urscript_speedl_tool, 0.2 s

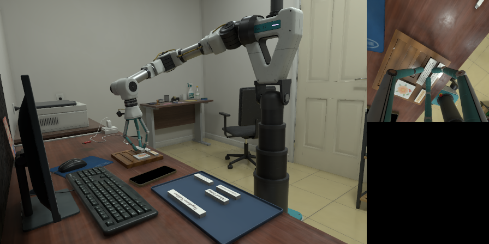R -224 318 1087, 10 99 3, 80 -10 59, 23, tips 0 -19 199, 14 10 199, -15 10 199. Base. Camera 355, -1 18 98, 100 5 0

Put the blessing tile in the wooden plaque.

speedl(in_tool([0.004, -0.004, 0.007, 0.00, 0.00, 0.00]), a=5)
rq_move(243)
set_thumb([0.000, 0.000, 0.000])
set_index([0.000, 0.000, 0.000])
set_middle([0.000, 0.000, 0.000])
set_base([0.000, 0.000, 0.00])
